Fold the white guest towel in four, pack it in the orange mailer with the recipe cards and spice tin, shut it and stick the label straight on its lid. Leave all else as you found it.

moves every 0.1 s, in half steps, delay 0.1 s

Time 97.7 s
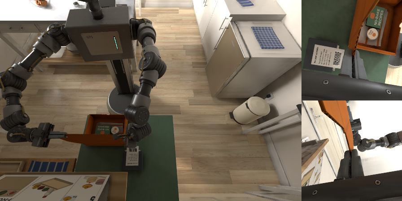C563 R399668288600500501499500600002e309656356 L466693289453589500499500600002e504621358

hold
R500500500500500500497
hold
L498498501
R501500502500500500506
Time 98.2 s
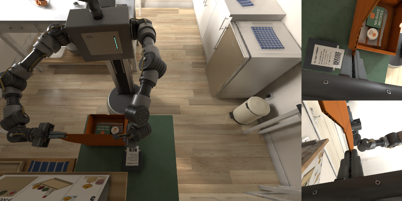C563 R399668288600500501499499600002e310656356 L466693289454589500499500600002e504621358

hold
L499498503
hold
hold
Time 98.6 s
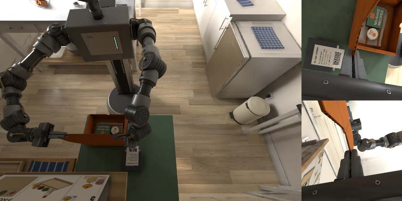C563 R399668288600500501499500600002e309656356 L466693289454589500499500600002e504621358

L498498501
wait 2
R502502510476500500500
R502504519453500500500e486484507
R501506526440500499500e484482508
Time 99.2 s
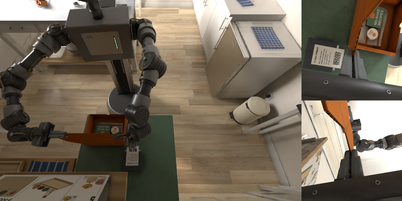C563 R399668289600500501499510600002e309656356 L466693289454589500499500600002e504621358

R501508526438500500500e483488510
R502512523438500500500 L498500501501500502500
R501514522436500501500
R501518522436500501500
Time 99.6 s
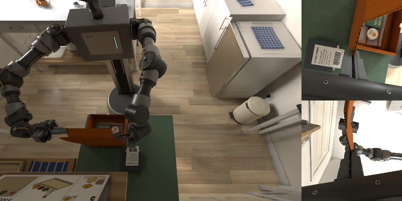C563 R399669294600499501500554584002e305654359 L466693289454589500499500600002e505621358

R500520520436500501500 L498498501
R501522517436500501500
R501522513438500500500
R501524511439500502500
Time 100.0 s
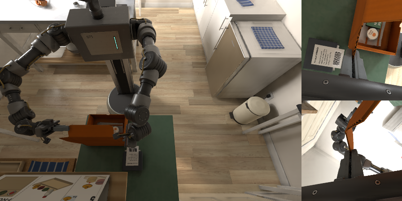C563 R399673298600499501500584554002e303654360 L466693289454589500499500600002e504621358

R502526510439500502500
R502526508436500501500
R503526505436500501500
R501526502438500500500e509498491
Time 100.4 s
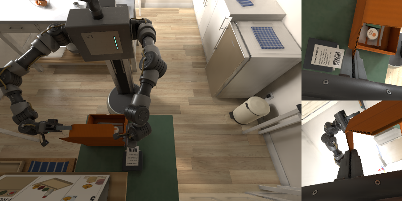C563 R399677300600499501501598519002e303654360 L466693289454589500499500600002e504621358

R502526499438502500500e513498490
R503526496438502500500
R504524494438502500500
R502524490438502500500
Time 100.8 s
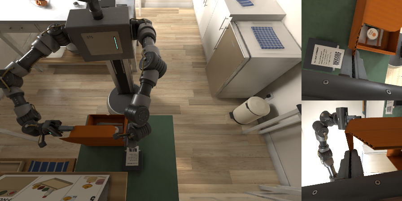C563 R399683299600499501501596472002e307655358 L466693289454589500499500600002e504621358

R501522488438502500500
R502520486436502501500
R502520486436502501500
R503518483436502499500
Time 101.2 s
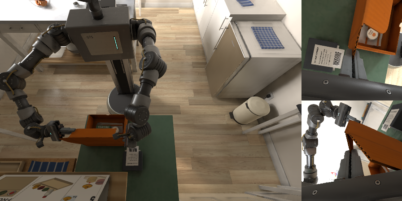C563 R399687297600500501501579439002e309657356 L466693289454589500499500600002e504621358

R502514481440500499510
R503510483452500501505
R504506489469502499516
R501498502504502500500
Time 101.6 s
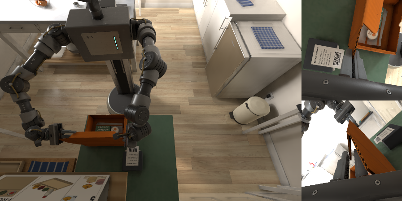C563 R399690294600500501501550414005e315660354 L466693289453588500499500600002e504621358

R501490513538500500527
R500486518556500502500
R500488518556500502500
R499490512536500501500
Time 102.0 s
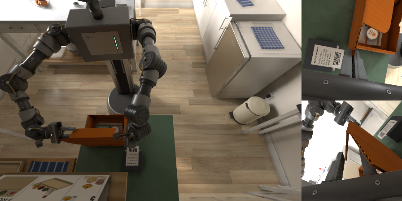C563 R399688296600500501501572431032e312658355 L466693289453588500499500600002e504621358

hold
hold
hold
R462500500499500503500e487490506
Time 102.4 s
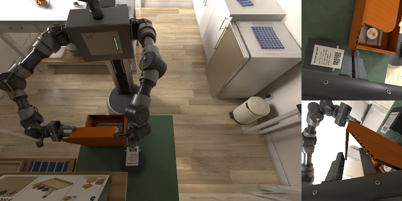C563 R399687297600500501501579439032e310657356 L466693289453588500499500600002e504621358

R428498498494498507500
R426494493484492518500
R447492492476484529500
R466488489469480537500
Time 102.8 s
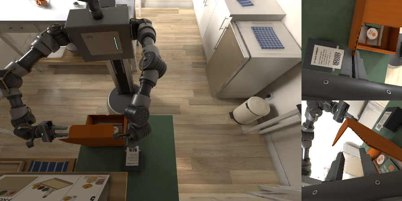C563 R387686296600508504497575433032e306654358 L466693289453588500499499600002e504621358

R472488487468480539503
R472486487468480539500
R470488488466480540500
R472490487467480542500e535404490
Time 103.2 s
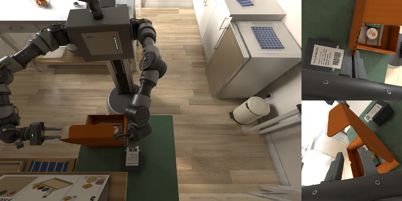C563 R381684294592537513489555417035e310638354 L466693289453588500499499600002e504621358

R480490485469480541500e533408495
R489490485468480539500e534412502
R494492487466480540500e538416502
R498496490467480542500e545424501
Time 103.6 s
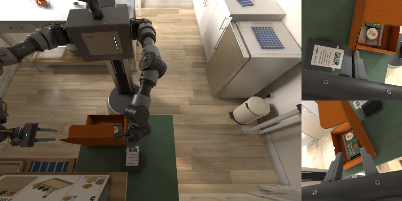C563 R377682290574566512490528405035e318616353 L466693289453588500499499600002e504621358

R502496490467480542500e551430500
R506494489467480542500e555438500
R506494489470482539500e554446501
R506496493481488526500e535466504
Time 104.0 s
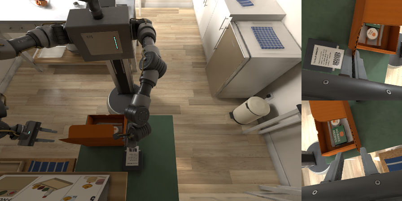C563 R378681288551586503499504400035e328603354 L466693289453588500499499600002e504621358

hold
hold
R497500499500500500500
R500502500
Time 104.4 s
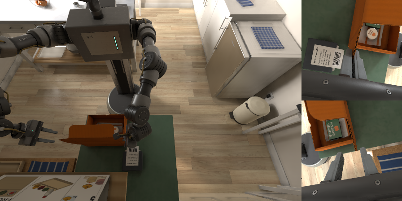C563 R378681288547588501501501400035e330602354 L466693289453588500499499600002e504621358

R513516499500498500500
R522532496500496500500e509530482
R526544494e512538479
R523544493500498500496e510540480
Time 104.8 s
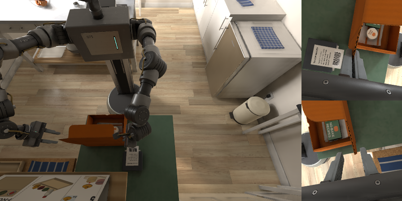C563 R381687287547588502503501400035e332606351 L466693289453588500499499600002e504621358

R522540494500498500500e513540481
R518530496500498500496e511530486
R511516499500498500495e507518492
R504504500
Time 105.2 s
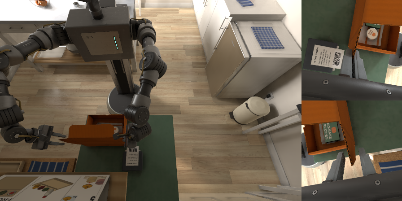C563 R385693286547588503504501400026e334613348 L466693289453588500499499600002e504621358

hold
R500500500500500500496
hold
R501500502500500500496
